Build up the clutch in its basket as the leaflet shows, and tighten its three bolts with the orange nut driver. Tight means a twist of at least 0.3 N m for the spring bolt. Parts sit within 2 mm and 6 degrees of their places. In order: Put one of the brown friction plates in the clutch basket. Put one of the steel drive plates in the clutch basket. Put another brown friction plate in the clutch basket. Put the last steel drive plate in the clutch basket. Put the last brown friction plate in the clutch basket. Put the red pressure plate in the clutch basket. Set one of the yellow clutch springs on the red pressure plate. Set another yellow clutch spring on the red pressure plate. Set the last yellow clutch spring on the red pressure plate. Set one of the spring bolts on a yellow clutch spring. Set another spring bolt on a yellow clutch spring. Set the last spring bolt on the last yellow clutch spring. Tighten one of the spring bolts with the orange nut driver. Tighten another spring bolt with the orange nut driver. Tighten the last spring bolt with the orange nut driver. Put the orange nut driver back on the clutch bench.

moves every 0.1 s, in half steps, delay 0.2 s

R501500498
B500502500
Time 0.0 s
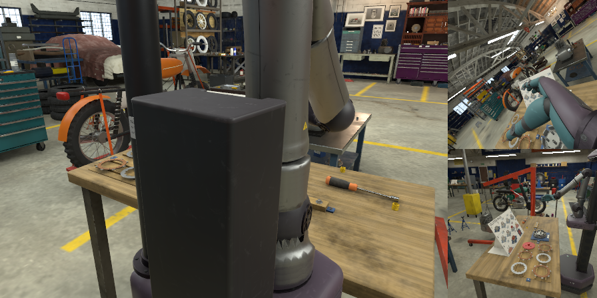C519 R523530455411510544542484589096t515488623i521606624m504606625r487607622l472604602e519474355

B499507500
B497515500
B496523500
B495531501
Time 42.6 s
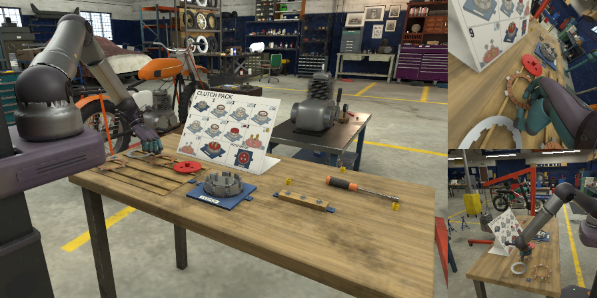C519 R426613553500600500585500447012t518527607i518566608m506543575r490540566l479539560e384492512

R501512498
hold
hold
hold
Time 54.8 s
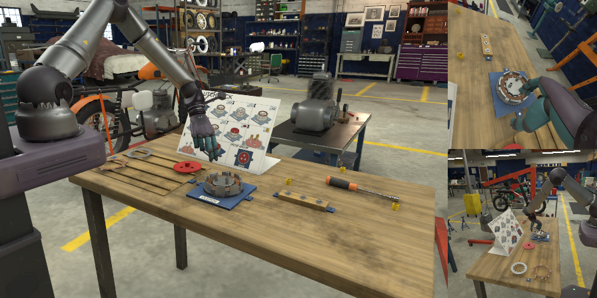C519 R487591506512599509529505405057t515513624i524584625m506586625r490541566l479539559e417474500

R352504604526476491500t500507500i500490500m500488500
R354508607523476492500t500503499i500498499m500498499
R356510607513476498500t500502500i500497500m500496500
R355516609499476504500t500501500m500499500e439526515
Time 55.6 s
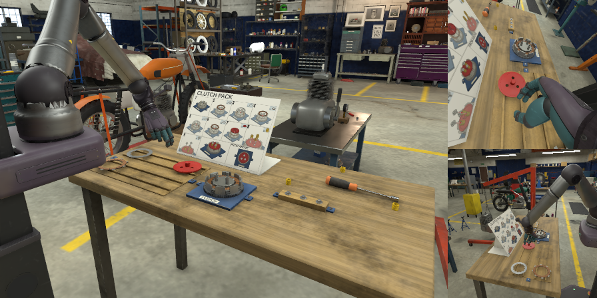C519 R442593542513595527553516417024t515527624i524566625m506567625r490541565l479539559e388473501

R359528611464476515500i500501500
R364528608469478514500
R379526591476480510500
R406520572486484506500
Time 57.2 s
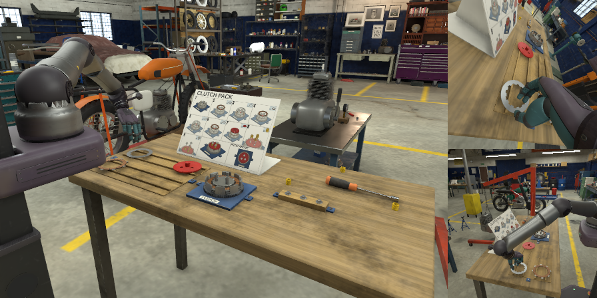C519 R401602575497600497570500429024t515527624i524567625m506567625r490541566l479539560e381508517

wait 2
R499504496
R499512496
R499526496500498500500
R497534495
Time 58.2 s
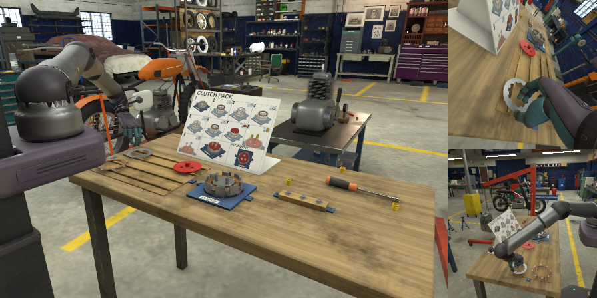C519 R401607575497600497571500429024t515527624i524567625m506567625r490541566l479539560e381512517

R501520496
R501512496
hold
hold
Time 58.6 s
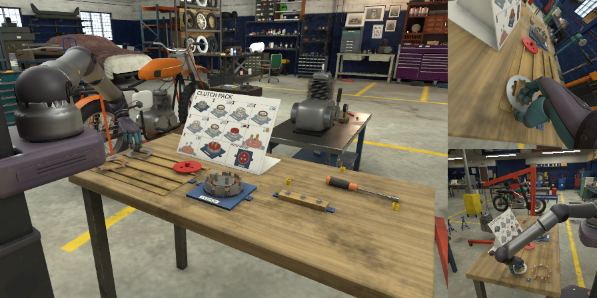C519 R401612575497600497571500429024t515527624i524567625m506567625r490541566l479539560e381516518

R499506498
Rt500505500i500497500m500496500
hold
Ri500496500m500495500
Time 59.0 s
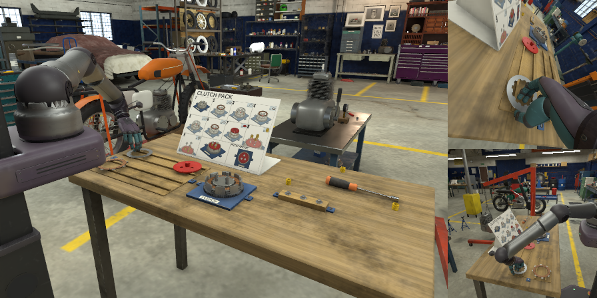C519 R401612575498600497571499429024t515527624i524566625m506567625r490541566l479539560e381516518

Rt500504500i500496500m500495500
Rt500504500i500496500m500495500
Rt500504500i500495500m500495500
Rt500502500i500500499m500495500
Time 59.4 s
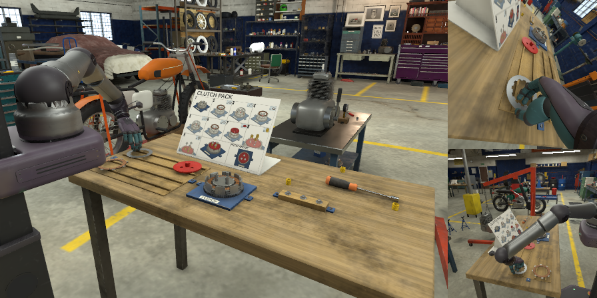C519 R401612575498600497571499429015t515533624i524565625m506561625r490541566l479539560e381516518

Rt500499500m500495500
Rt500501500i500499500m501500500
Rt501509498i499495500m500497498r500500499l500500499
Rt501517494i499491498m500494496r500500497l500500497
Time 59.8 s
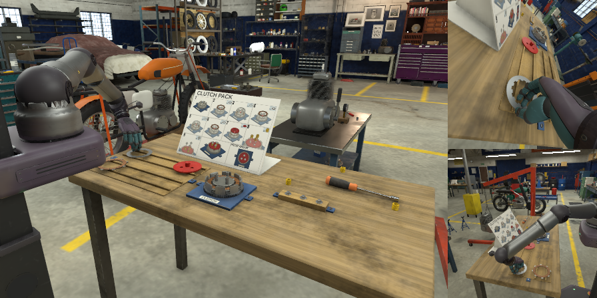C519 R401612575498600497571499429011t515534625i524564625m506556626r490541566l479539560e381517518

Rt502522491i498488496m499490494l501500497
Rr500500497
Rt502516493i500496499m499490495r500500497l501501498
R502504494t502517493i500496499l500500498
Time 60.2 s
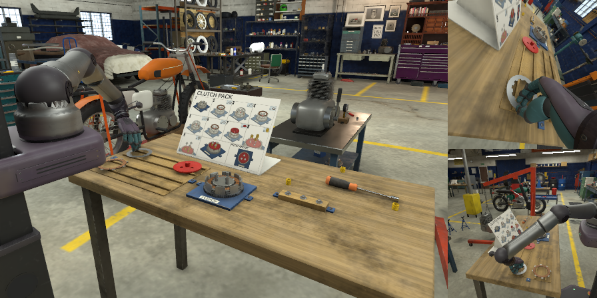C519 R400612575497600497571500429001t516540623i523556623m506556625r490541564l479539557e381517518

Rr499500497l500500498
Rl500500498
Rr500500497l500501498
hold
Rr500501498l500501498
R502502494
R502498494
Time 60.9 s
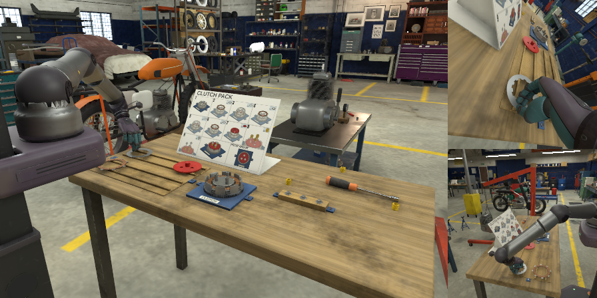C519 R400612575497600497571500429001t515540623i523556623m506556625r490541558l478541553e381516518

R502492494r500501499l500501499
R502484494
R501474496
R501464496r499501499
R501456498
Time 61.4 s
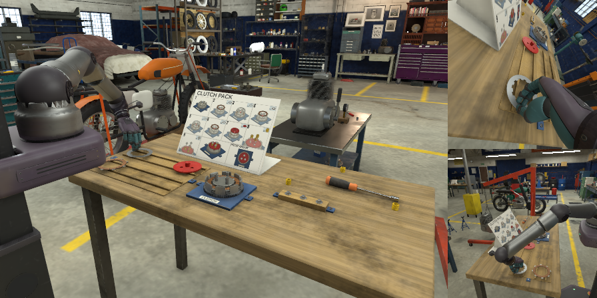C519 R401611575497600497571500429001t516541623i523556624m506557625r490542557l478542551e381515518

R499452498
R499458496
R501466496
R501478496
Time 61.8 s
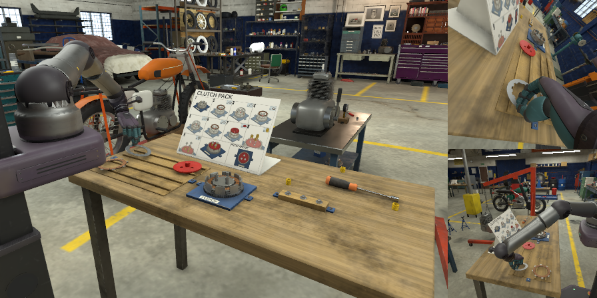C519 R401605575497600497571500429000t517543622i523554623m506558626r489543556l478542551e381511517

hold
hold
hold
hold
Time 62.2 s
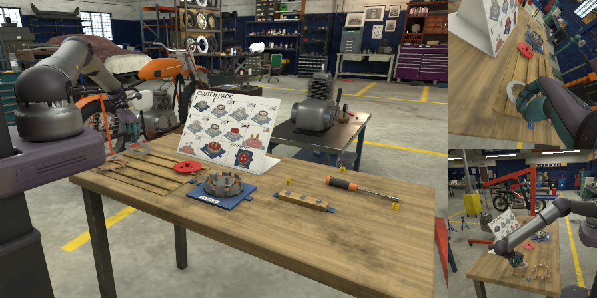C519 R401602575497600497571500429000t518544622i523554623m506558626r489543556l478542551e381508516

R515494486501502498500
R534490470501504496500
R566484446506508493500
R594478423513512491500e521402473
R616472403522514490500e523380459
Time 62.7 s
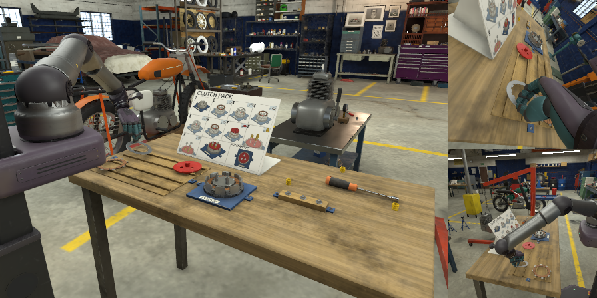C519 R403601573498600497570499428000t518544622i523554623m506558626r489543556l478542551e381506516

R628470390531516488500
R633468383535516487500
R635468381537518486500
R635470381536518485500
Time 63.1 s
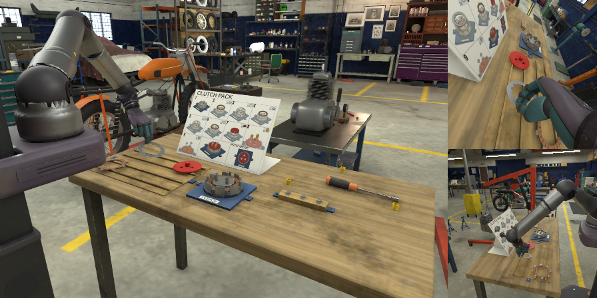C519 R422597559504599510564505424000t518544622i523554623m506558626r489543556l478542551e384488510

R635472383529518486500
R632476387515518486500
R629480394497518489500e540482491
R625484401478518491500e553504510
